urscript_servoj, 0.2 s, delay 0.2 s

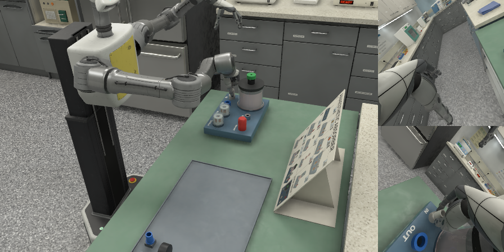R joints 86 20 -82 100 73 -44 6, 542 224 74, 15 2 -99, -7 100 1, 5, tips 16 36 133, 23 67 135, 7 48 68, -11 47 61. L joints -4 80 37 132 73 -100 50, 443 540 275, -1 -1 -100, -93 -36 1, 104, tips 9 10 133, 25 -112 135, 7 -113 135, -11 -113 131. Torso joints 695. Base. Camera 888 -1304 954, -29 77 -56, 95 31 -7
servoj([1.5057, 0.3487, -1.4335, 1.7438, 1.2767, -0.7679, 0.0990]) # right
rq_move(242) # right
set_thumb([0.016, 0.036, 0.133]) # right
set_index([0.023, 0.067, 0.135]) # right
set_middle([0.007, 0.048, 0.068]) # right
set_ring([-0.011, 0.047, 0.061]) # right
servoj([-0.0738, 1.3937, 0.6536, 2.2987, 1.2745, -1.7486, 0.8771]) # left
rq_move(0) # left
set_thumb([0.009, 0.010, 0.133]) # left
set_index([0.025, -0.112, 0.135]) # left
set_middle([0.007, -0.113, 0.135]) # left
set_ring([-0.011, -0.113, 0.131]) # left
set_torso([0.695])
set_base([0.000, 0.000, 0.0000])

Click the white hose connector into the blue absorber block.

servoj([1.5161, 0.3462, -1.4322, 1.7389, 1.3094, -0.7759, 0.0682]) # right
rq_move(239) # right
set_thumb([0.016, 0.035, 0.133]) # right
set_index([0.022, 0.068, 0.135]) # right
servoj([-0.0738, 1.3937, 0.6546, 2.3000, 1.2748, -1.7494, 0.8780]) # left
set_base([0.000, 0.000, -0.0002])
